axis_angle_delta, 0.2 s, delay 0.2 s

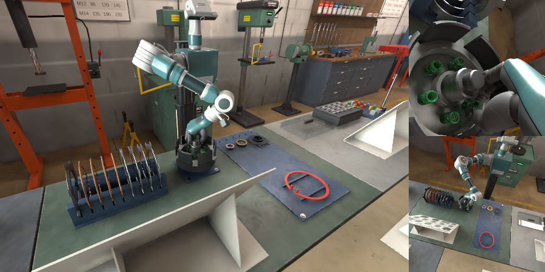R 489 -227 80, -16 7 -98, -37 -93 0, 6, tips 15 35 124, 23 57 125, 6 57 125, -10 43 56, -22 42 51. Base. Camera 1120 -559 524, -75 44 -49, 50 87 2

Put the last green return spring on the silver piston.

position: 0.0 0.0 0.0; gripper: 1.2; thumb: 0.0 -0.3 0.0; index: 0.1 0.3 0.0; middle: 0.0 0.4 0.0; ring: 0.0 0.0 0.0; little: 0.0 0.0 0.0
base: 0.0 0.0 0.0
